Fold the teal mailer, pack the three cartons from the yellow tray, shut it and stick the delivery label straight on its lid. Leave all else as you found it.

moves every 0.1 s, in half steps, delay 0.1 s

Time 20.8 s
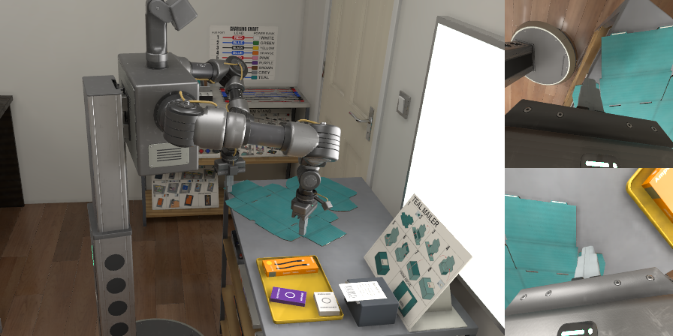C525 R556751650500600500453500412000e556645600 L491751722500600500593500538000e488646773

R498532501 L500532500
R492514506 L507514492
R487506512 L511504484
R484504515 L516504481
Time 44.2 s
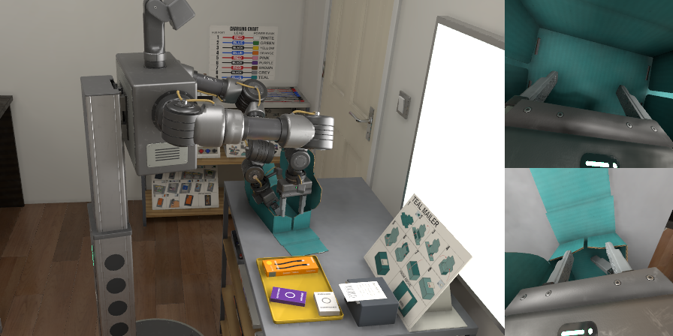C525 R547739664499600500407499463061e554642611 L535755691544588518537500407109e508655728

L497428510504500502460
L493410518501500504460e511424519
L489408536496500508460e506396535
R504522499 L482414553492500509460e493394565
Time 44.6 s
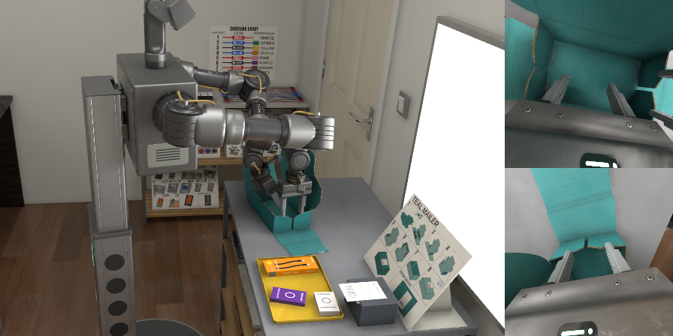C525 R547739664500600501407500463059e554642611 L533740693542589519537502407062e510646730

L474432582484500509470
L466454602477500509472
R504522499498500501500 L461468616473502507500
L461474619472502506493
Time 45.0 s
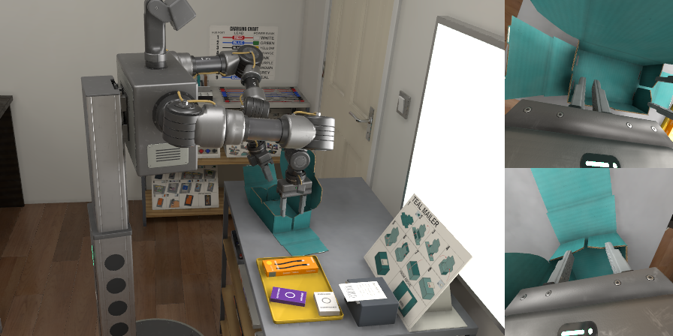C525 R547739664500600501407501463060e554642611 L527727710536593508537493407013e503630752

L463476615469502505500e341494672
L465484613468504507495e324500648
L471502609456508508500e316520621
Re498512501 L477522604444510509506e329538589
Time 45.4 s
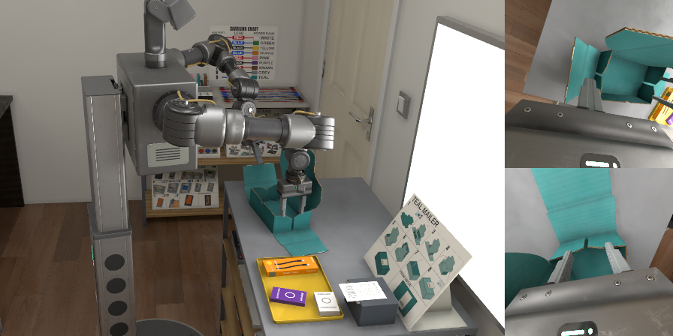C525 R547739664500600501407501463060e554642611 L518722733532594486536475410000e473629787

L488542588436514505500e376552552
L499554566437514502507
L508564524449510498500
L516566488465506496500
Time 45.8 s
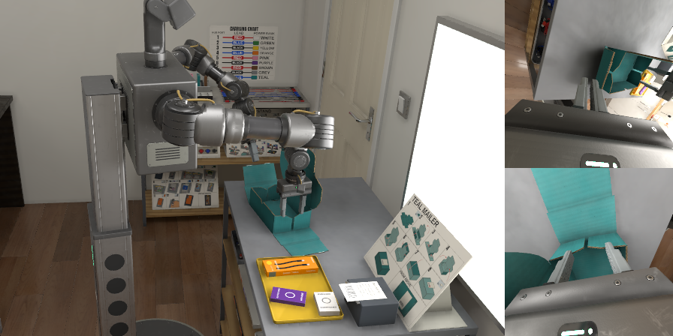C525 R547739664501600500407501463060e554642611 L516731750526580446530440426007e447638800

L518550474479504495500
L513532480489502498500
L508516491
L505508496498500501500
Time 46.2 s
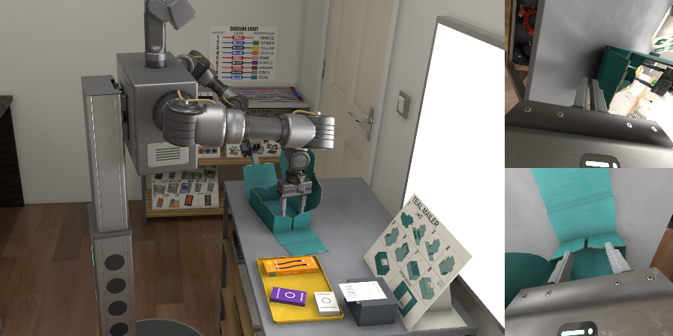C525 R547739664500600501407501463060e554642611 L518739746527571435526430434007e450648797

hold
hold
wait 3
L508504501
L510504503
